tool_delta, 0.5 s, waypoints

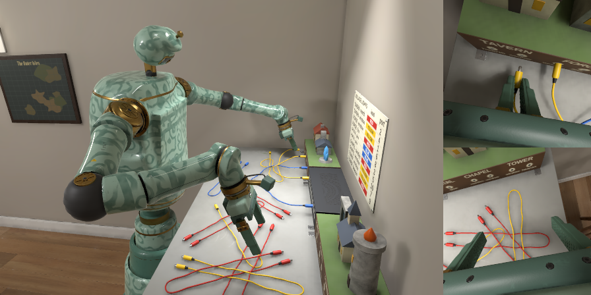R 68 469 609, 37 93 -8, -21 0 -98, 110. L 364 585 1464, 41 91 -8, -20 0 -98, 11. Base. Camera 641, -2 36 93, 100 5 0

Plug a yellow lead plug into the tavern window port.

R500500500500501500500 L502498514501500501489 B500500500
